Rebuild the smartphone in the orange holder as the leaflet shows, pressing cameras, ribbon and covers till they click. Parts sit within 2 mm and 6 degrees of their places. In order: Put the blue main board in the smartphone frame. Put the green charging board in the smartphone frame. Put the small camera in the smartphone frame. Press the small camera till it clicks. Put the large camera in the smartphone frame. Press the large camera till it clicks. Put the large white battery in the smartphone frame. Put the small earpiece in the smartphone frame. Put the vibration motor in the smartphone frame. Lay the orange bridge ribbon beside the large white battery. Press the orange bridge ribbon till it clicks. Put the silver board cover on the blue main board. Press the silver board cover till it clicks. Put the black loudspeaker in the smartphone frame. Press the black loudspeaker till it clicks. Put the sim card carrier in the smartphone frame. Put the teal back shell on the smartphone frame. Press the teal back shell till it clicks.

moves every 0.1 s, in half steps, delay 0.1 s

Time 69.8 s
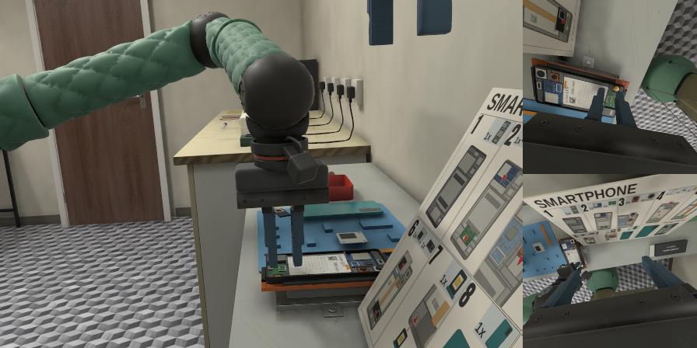C513 R529497346500600500504500400110e437466262 L507562392500600500400500493020e472481511

L544490538500456500500
L547494540500446500500
L545494539500438500500e498500508
L545494539498432499500e497496505
L544494538498430499500e498500504
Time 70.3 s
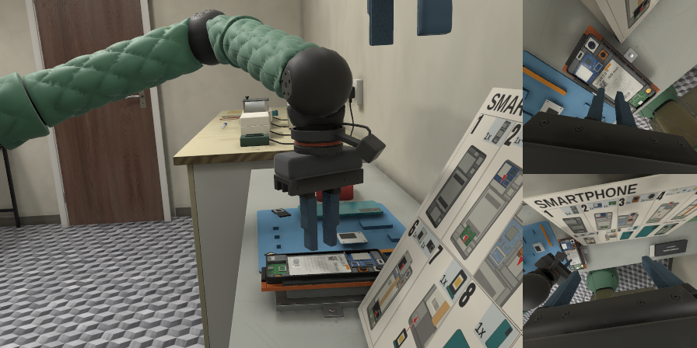C513 R529497346500600500504500400110e437466262 L519560401499600500417499445020e470479516

L544498538500430500500e500502500
L545498536500430500500e501502498
L545498536498430499500e503504499
L545500539498432499500e503506499
L545498539500438500500e504508496
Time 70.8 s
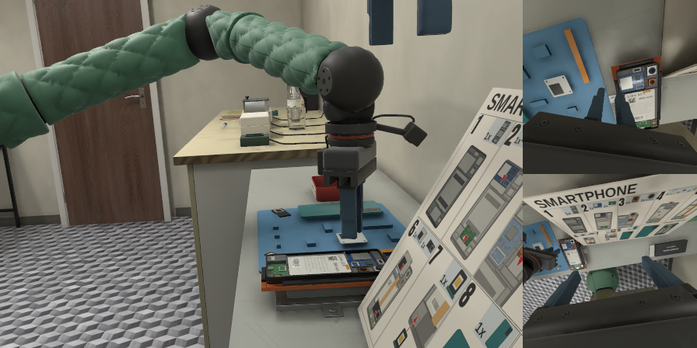C513 R529497346500600500504500400110e436466262 L532561411500600498468498405020e468477518

L545500539500448500500e507514495
L544504538500458500500e507516495
L540508536500472500500e510520494
L536512531500484500500e511522492
L522516522
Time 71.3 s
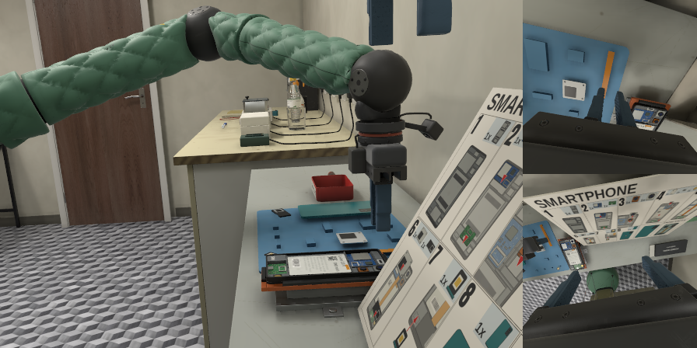C513 R529497346500600500504500400110e436466262 L544563420499600498502498400020e468478519

L510518512
L503510504
hold
hold
hold
L497514501501500498500
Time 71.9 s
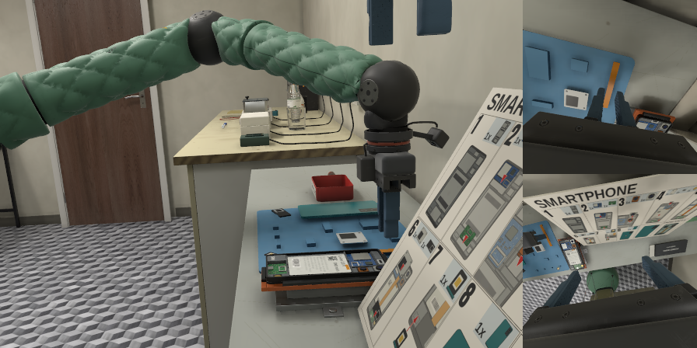C513 R529497346500600500504500400110e436466262 L546566421499600498502498400020e469480519

L497532501
L497534501503500499500
L499526502
hold
L497502501
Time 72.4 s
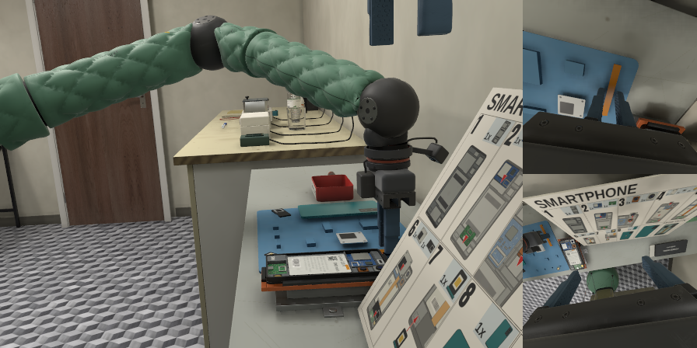C513 R529497346500600500504500400110e436466262 L546573421500600500502500400020e470483518

hold
hold
L498496504500500500497
hold
hold
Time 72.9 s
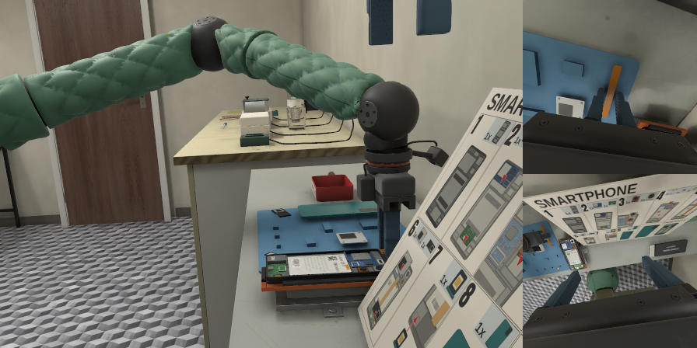C513 R529497346500600500504500400110e436466262 L546573421500600500502500400018e470483518

L497496501501500498497
L497496501501500498497
L497498501500500500497
L497498501500500500497
L499498502498500499497
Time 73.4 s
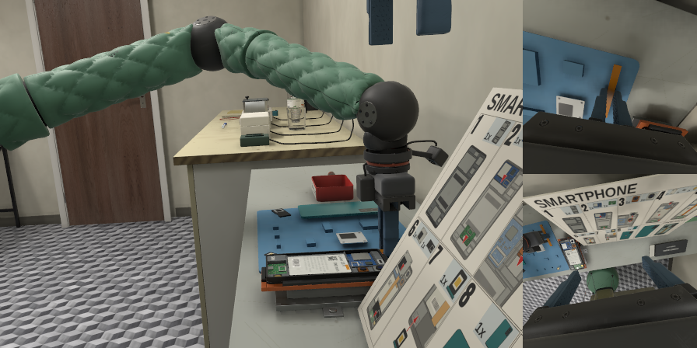C513 R529497346500600500504500400110e436466262 L546573421501600500502500400012e470483518

hold
hold
L497492501500500500497
L496472500e505498487
L489450495e501484485
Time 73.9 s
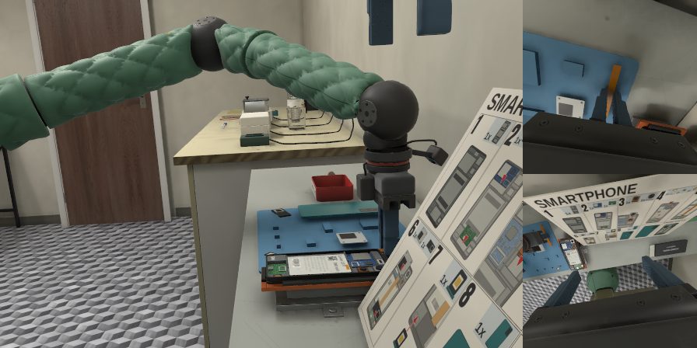C513 R529497346500600500504500400110e436466262 L546572421501600500502500400011e470482519

L466440474e498474481
L439446451500502500500e499474475
L423460434e503478468
L419480430500504500500e507488463
L425494435e511494461
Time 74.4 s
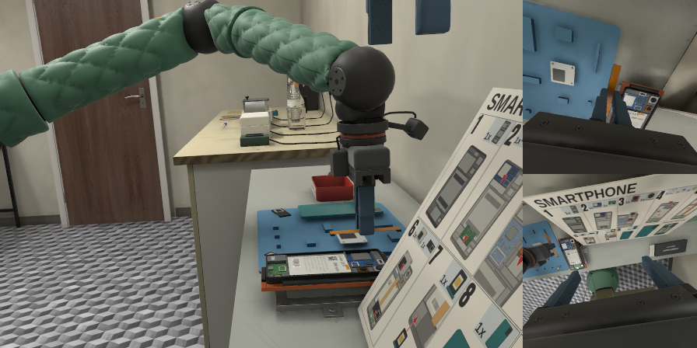C513 R528497346500600500504500400110e436466262 L530560408501600500500500400011e468472514

L432500443499502502500e512500463
L441504452499502502500
L450506461
L466508474
L480512486
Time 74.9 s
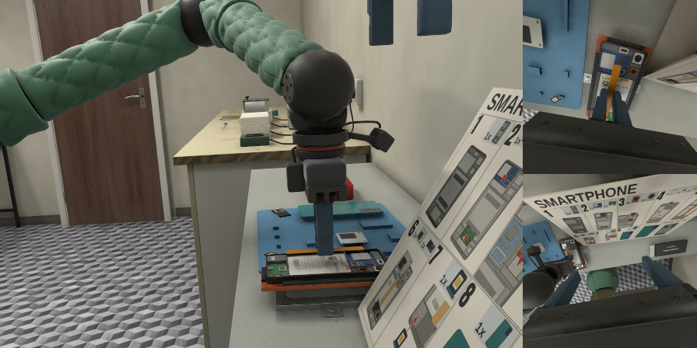C513 R529497346500600500504500400110e437466262 L516562395500600500499500400011e469470508

L491508495
L496502500
hold
L497496501
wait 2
L498502504
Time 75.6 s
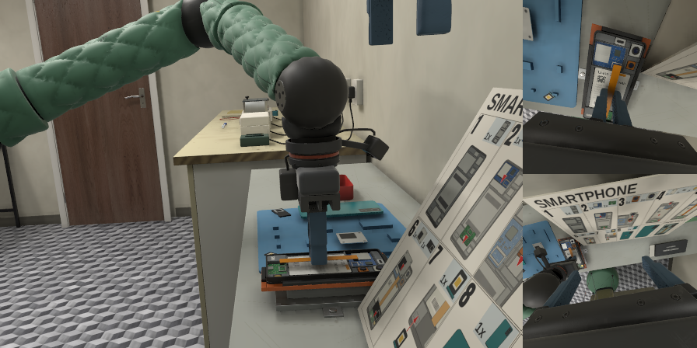C513 R529497346500600500504500400110e437466262 L515564394500600500499500400011e470471507

L498508504
hold
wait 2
L497496501500500500505
hold
hold
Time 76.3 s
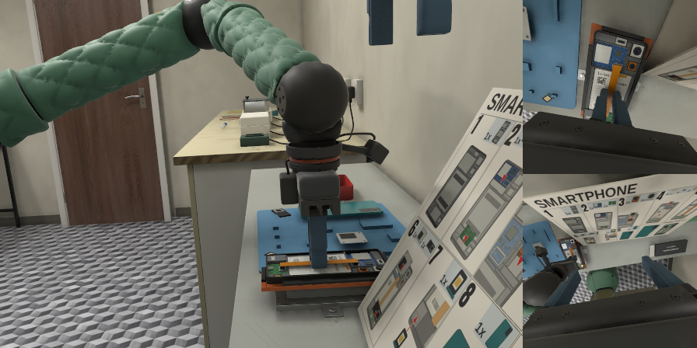C513 R529497346500600500504500400110e437466262 L515565394500600500499500400011e470472507

hold
hold
L499492502
L499488502
hold
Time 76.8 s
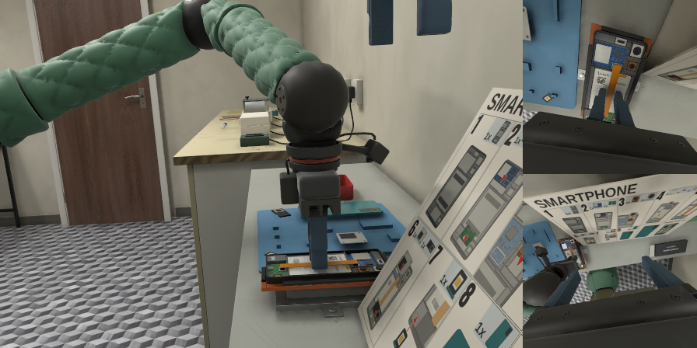C513 R529497346500600500504500400110e437466262 L516564394500600500499500400016e470472507

hold
hold
L496496503500500500484
hold
hold
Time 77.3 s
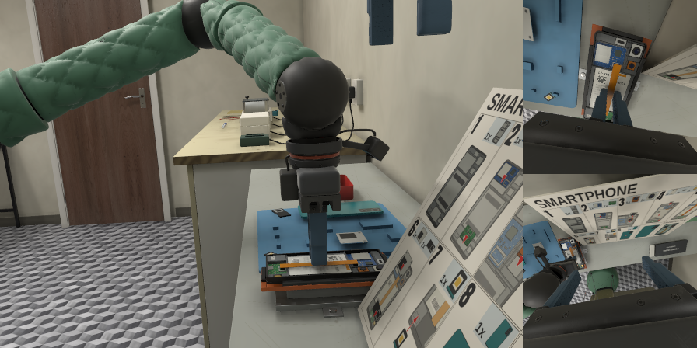C513 R529497346500600500504500400110e437466262 L515564395500600500499500400000e470471507

hold
L499502502
L499510502e509512487
L499514502
L497514501
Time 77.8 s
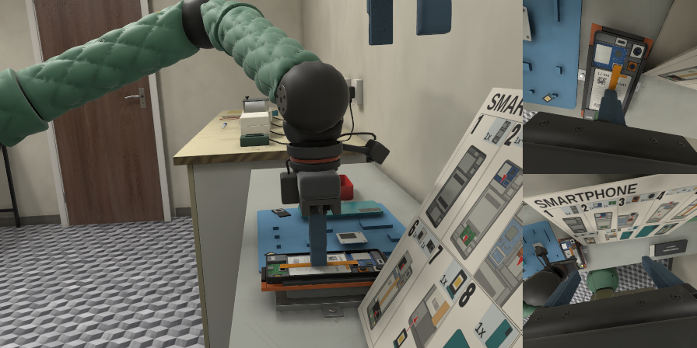C513 R529497346500600500504500400110e437466262 L516565395500600500499500400000e470471507

L497516501
hold
L499506502
L499488502
L502474510
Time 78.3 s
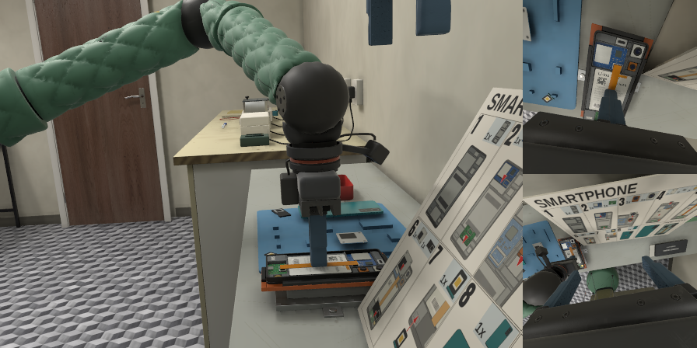C513 R529497346500600500504500400110e437466262 L516565394500600500499500400000e470472507

L506466523
L508474533
L510486534e498506513
L508494524
L504496511
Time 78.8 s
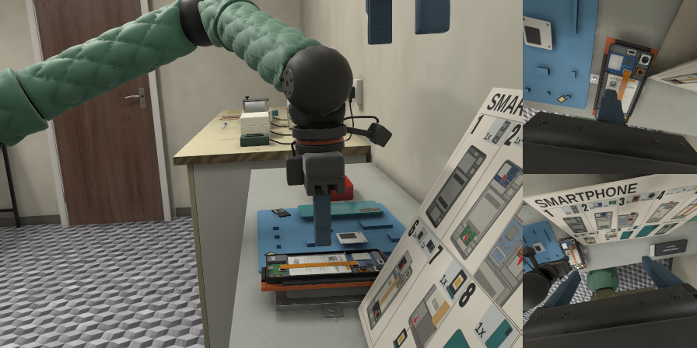C513 R529497346500600500504500400110e436466262 L518560401500600500499500400000e467470512

hold
hold
hold
L505498521500500500540
L516498544500500500540
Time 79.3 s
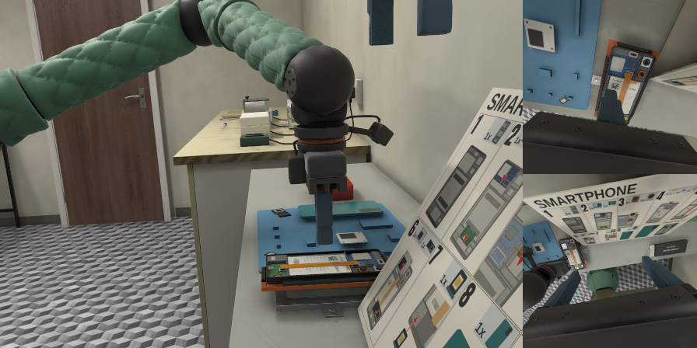C513 R529497346500600500504500400110e437466262 L519560403500600500499500400000e467470513

L526498567500498500540e495518536
L531498581500498500540e492518543
L536498588500498500521e489520548
L536502588500498500500e490524546
L531504581e491524540
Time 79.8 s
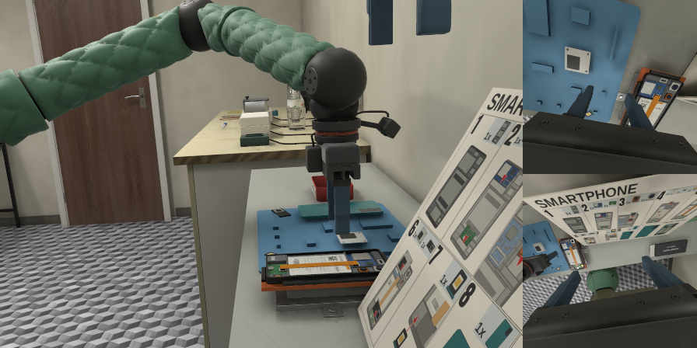C513 R529497346500600500504500400110e436466262 L528561423500600500501500400057e463473527

L526506572500498500500e494524533
L523508556
L518512545
L509516527
L503516515
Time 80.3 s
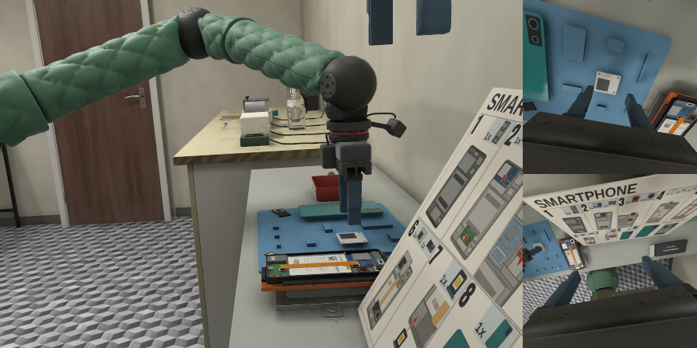C513 R529497346500600500504500400110e436466262 L534564437499600500502500400057e460476535

hold
hold
L497496501
hold
L497500501
L497516501
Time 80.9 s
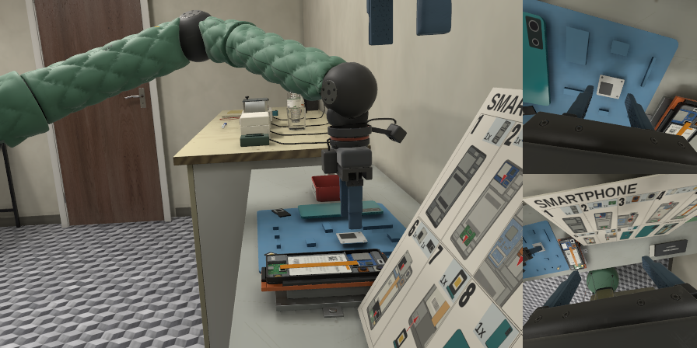C513 R529497346500600500504500400110e436466262 L534566437500600500502500400057e461477536

L499530502501500498500e513518487
L499532502
L497524501
L496514503498498499500
hold
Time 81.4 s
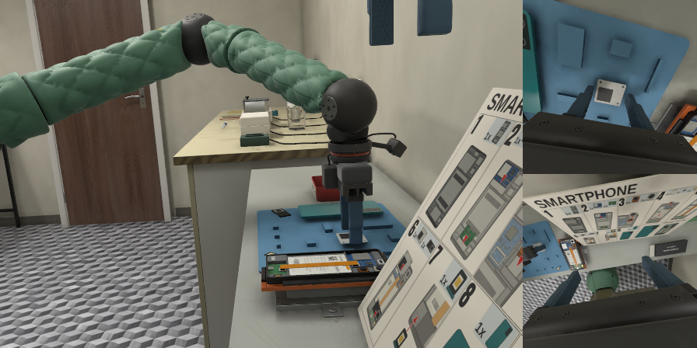C513 R529497346500600500504500400110e436466262 L534573437500600500502500400057e462480535

hold
hold
L499498502500500500497
hold
L497496501500500500497
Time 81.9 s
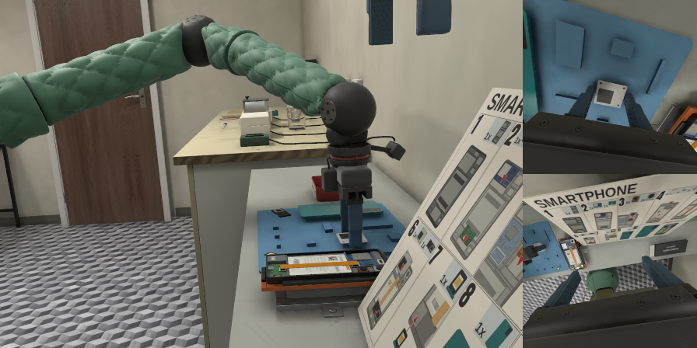C513 R529497346500600500504500400110e436466262 L534573437500600500503500400054e462480535

L497496501
L497496501500500500497
hold
L499498502501500498497
hold
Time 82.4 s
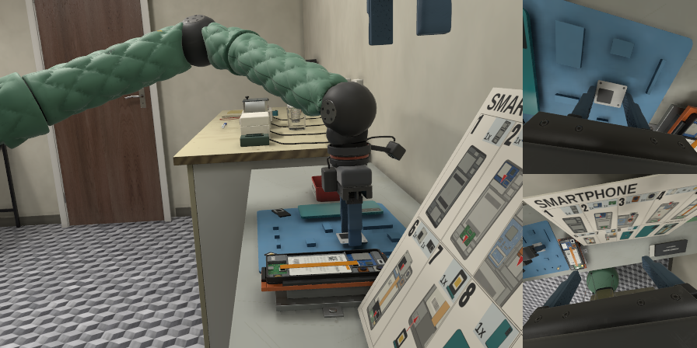C513 R529497346500600500504500400110e436466262 L534573437501600500502500400049e462480535

L497494501500500500497
L498474499
L498452490500500500497
L495440462e512482463
L491446428500502500500e524482440
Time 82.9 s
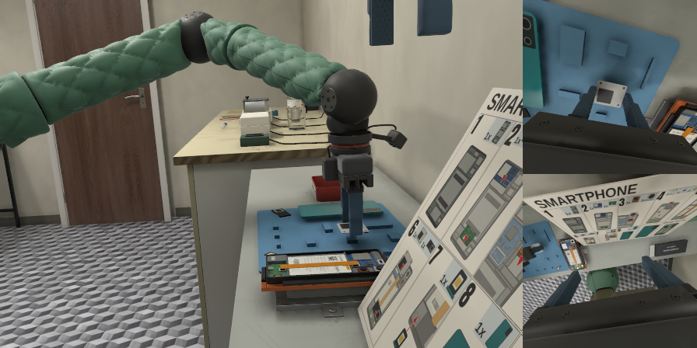C513 R529497346500600500504500400110e436466262 L534565433501600500503500400048e462476533

L491462403e534490421
L491482394500504500500e538502412
L493496402e536510415
L492500413e533514422
L492502427498502499500e528516431
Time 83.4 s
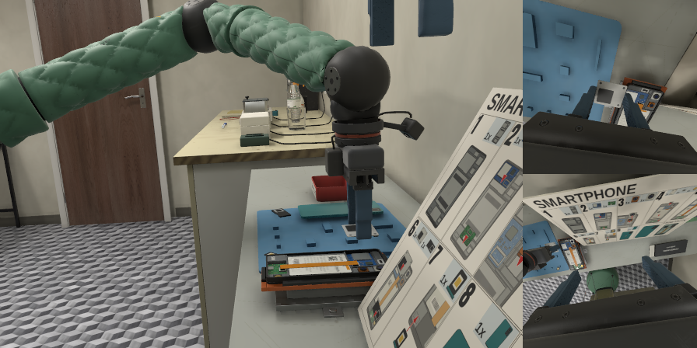C513 R529497346500600500504500400110e437466262 L533561407500600501500501400048e469473513

L492506445e524520445
L496508464e519518458
L497512479e517522471
L499508493
L497502501
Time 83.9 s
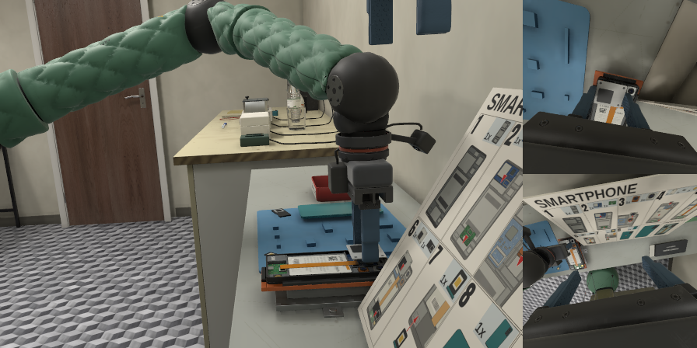C513 R529497346500600500504500400110e437466262 L532564398501600500499500400048e472475505

hold
hold
L497500501
L497502501499500502500
hold
L498498504
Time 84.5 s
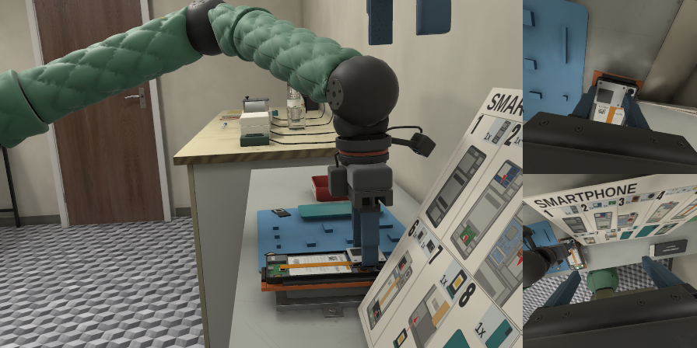C513 R529497346500600500504500400110e436466262 L532565398500600500499500400048e472476505

hold
hold
L497498501500500500507
hold
hold
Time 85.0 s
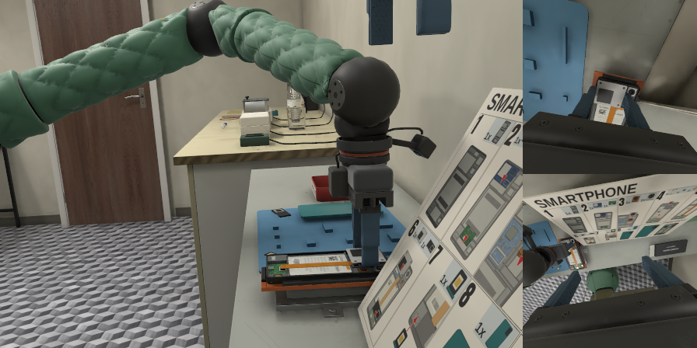C513 R529497346500600500504500400110e436466262 L532565398500600500499500400055e472476505

hold
L499496502
L499492502
L496488503
hold
L497494501
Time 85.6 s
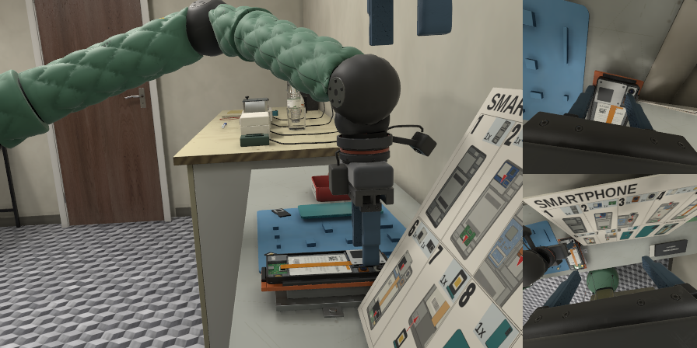C513 R529497346500600500504500400110e437466262 L532564398500600500499500400055e472475505

hold
hold
L499498502500500500460
L499498502500500500460
L496496503500500500460
L496496503500500500461
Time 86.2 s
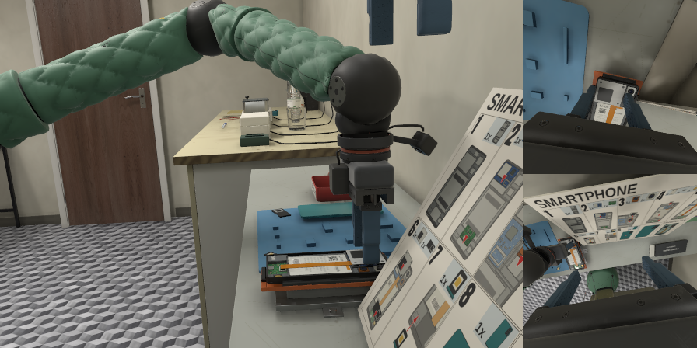C513 R529497346500600500504500400110e437466262 L532564398499600500499500400029e472475505

hold
hold
L497498501
L497504501
L499510502
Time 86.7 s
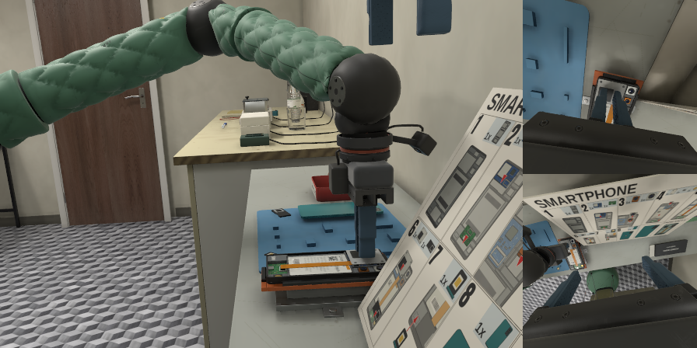C513 R529497346500600500504500400110e437466262 L532564398499600500499500400012e472476505

L499514502
L499516502
L499522502
L499528502
hold
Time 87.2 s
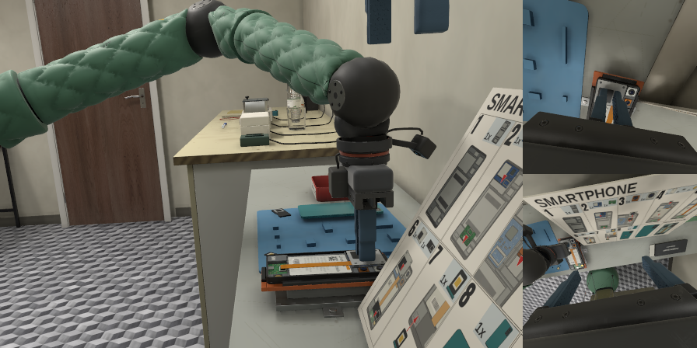C513 R528497346500600500504500400110e437466262 L532565398500600500500500400012e472477505

L499522502
L499506502e505506487
L498486504
L495472515
L489464530
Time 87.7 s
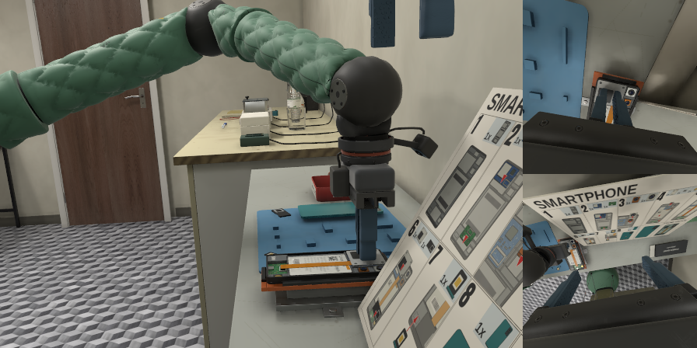C513 R529498346500600500504500400110e437466262 L532563399499600500499500400012e471475506

L484474537
L485486535
L492496521
hold
hold
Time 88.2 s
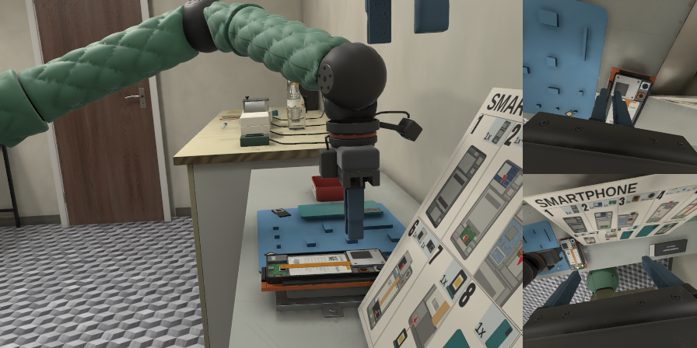C513 R529497346500600500504500400110e436466262 L530560405500600500499500400012e469473512

hold
L490496524501500498540e499504511
L482496554501498498540e489502535
L475496581500494500540e478502561
L469498596499492502521e471506575
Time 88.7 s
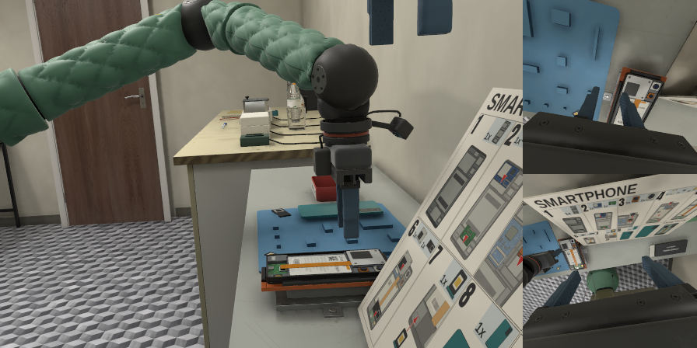C513 R529497346500600500504500400110e437466262 L527560415500600501501501400052e465472521

L468498603500488500500e466506581
L466498606500484500500e460506583
L466498606500482500500e457506581
L465498608500482500500e452508581
L465498608500482500500e449510579
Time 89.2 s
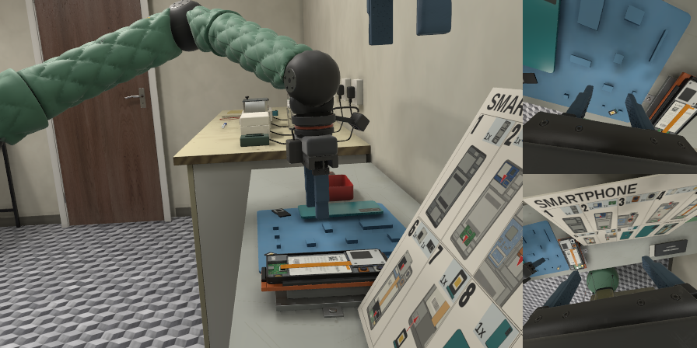C513 R529497346500600500504500400110e436466262 L518560443500600500515500401059e451470546

L467498609500480500500e448514577
L468498607500482500500e447516574
L465502604502484501500e447518569
L468506598502488501500e448522563
L473508589500492500500e452524554
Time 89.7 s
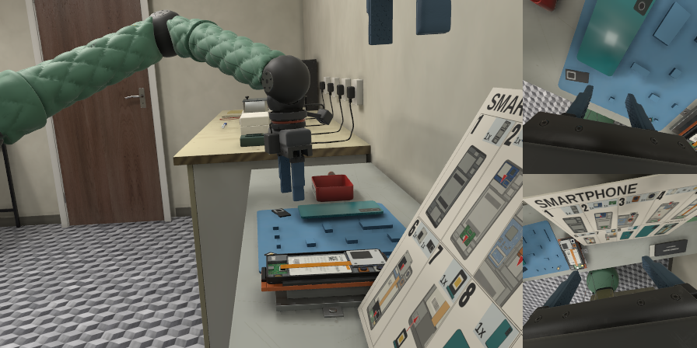C513 R529497346500600500504500400110e436466262 L510561471501600500530500405059e434473568

L478512570499496502500e466524541
L482516554e478522529
L488522532
L493520514
L496512503
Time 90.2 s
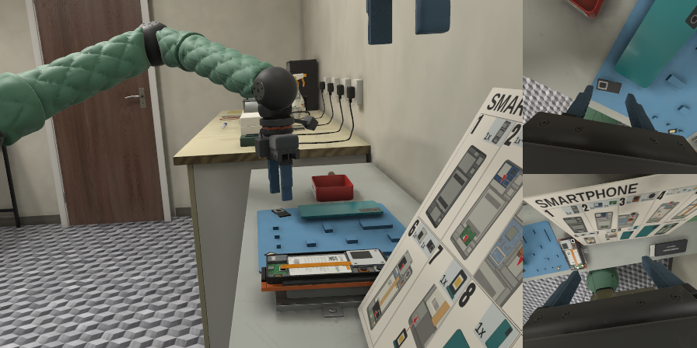C513 R529497346500600500504500400110e437466262 L506566483500600500532500405059e426478576

hold
hold
hold
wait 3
L499496497
hold
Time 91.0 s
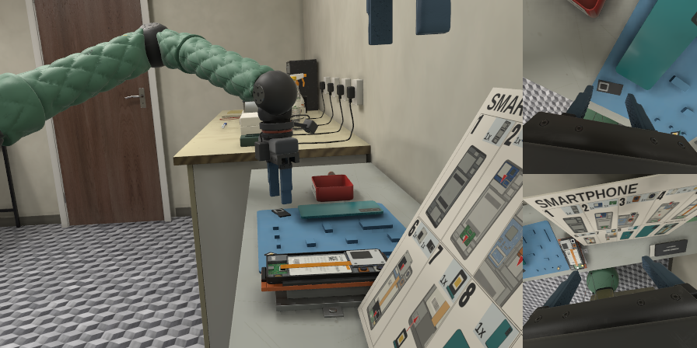C513 R529497346500600500504500400110e437466262 L506567483500600500532500405059e426478576

L498498499
hold
L497498501500498500500
L497504501499498502500
L496512500499498506500
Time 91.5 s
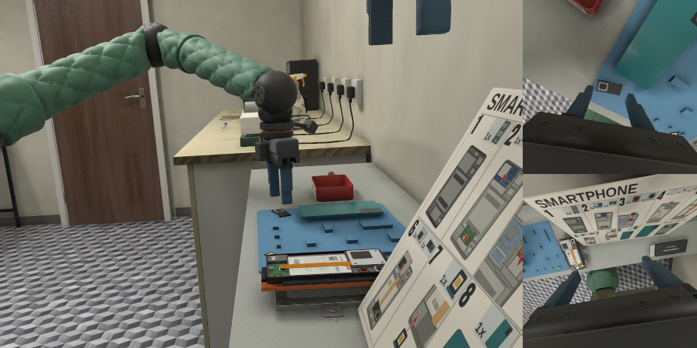C513 R529497346500600500504500400110e437466262 L506567483499600500533500406059e427479576

L496518500498498508500
L496518498499500506500
L496518500
L496516500
L497508501
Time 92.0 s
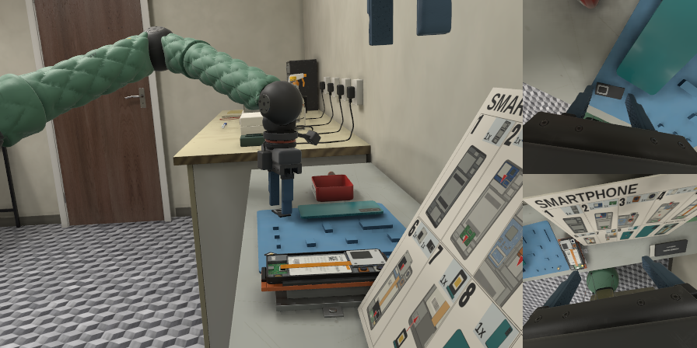C513 R529497346500600500504500400110e437466262 L506573483495600499533501406059e429481575

hold
hold
L498496499500500500497
Le513500488
hold
L497498501500500500497
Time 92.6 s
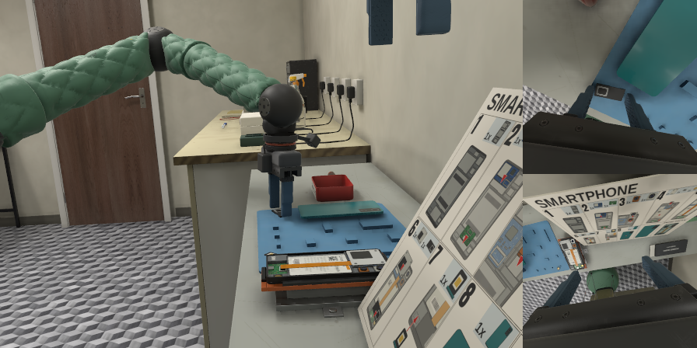C513 R529497346500600500504500400110e437466262 L506573483495600499533501406056e429481575

L497498501
L497498501500500500497
hold
L498498499500500500497
hold
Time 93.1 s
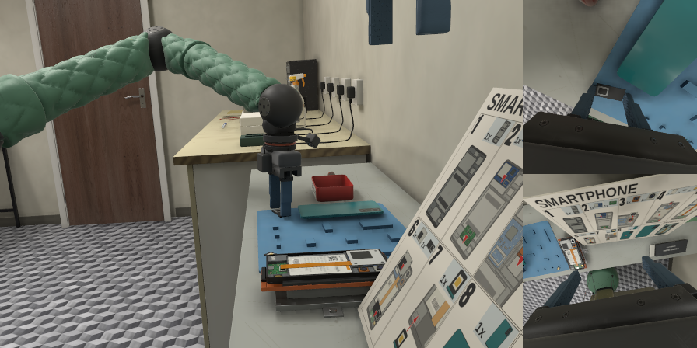C513 R529497346500600500504500400110e437466262 L506573483494600499533501406047e429481575

L498498499500500500497
hold
L497496501500500500497
hold
L499496502498500499497
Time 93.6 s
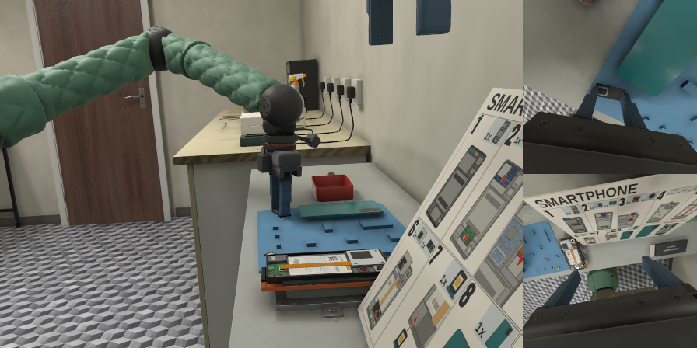C513 R529497346500600500504500400110e437466262 L506573483494600499533501406041e429481575

hold
L498498499500500500497
hold
L498498499500500500497
hold
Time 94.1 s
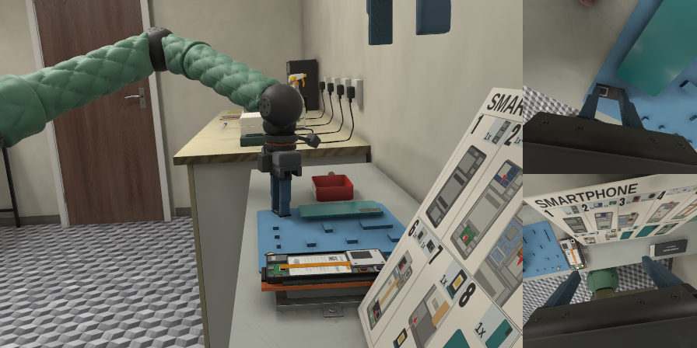C513 R529497346500600500504500400110e437466262 L506574483494600498533500406032e429481575

L497496501500500500497
hold
L497498501501500498497
hold
L498498499500500500497
